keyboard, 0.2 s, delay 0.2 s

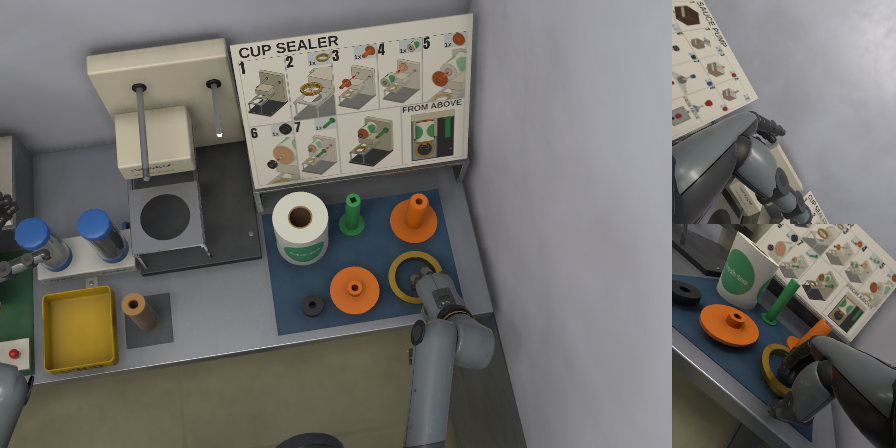R 177 1419 396, -4 99 16, -25 -17 95, 36, tips 17 20 123, 26 73 125, 6 73 125, -13 40 67. L -449 1024 390, 73 -16 66, 66 -9 -75, 96, tips 17 13 122, 29 -106 123, 6 -107 125, -18 -107 121. Base. Camera 2228, 1 93 36, 100 -1 0

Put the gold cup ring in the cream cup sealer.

R> d1
